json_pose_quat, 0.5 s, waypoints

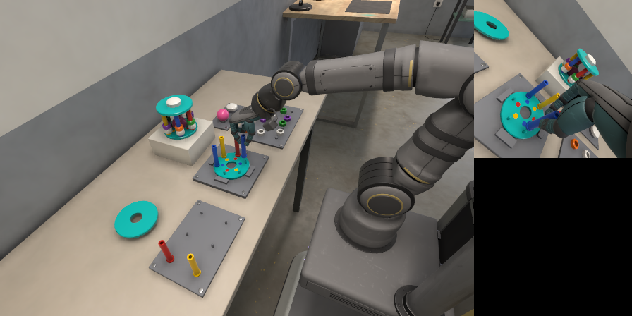R 408 -11 112, 4 0 -100, 100 -1 4, 3, tips 13 27 104, 14 47 105, 6 38 55. Base. Camera 163 454 545, 36 -63 -68, -90 -44 -7
{"arm": {"position": [0.408, -0.011, 0.112], "rotation": [0.011, 0.710, 0.704, 0.014], "gripper": 0.003, "thumb": [0.013, 0.027, 0.104], "index": [0.014, 0.047, 0.105], "middle": [0.006, 0.038, 0.055]}, "base": [0.000, 0.000, 0.000]}

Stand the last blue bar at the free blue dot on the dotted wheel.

{"arm": {"position": [0.407, -0.019, 0.095], "rotation": [0.013, 0.710, 0.704, 0.011], "gripper": 0.000, "thumb": [0.013, 0.030, 0.103], "index": [0.013, 0.045, 0.105], "middle": [0.005, 0.037, 0.058]}}
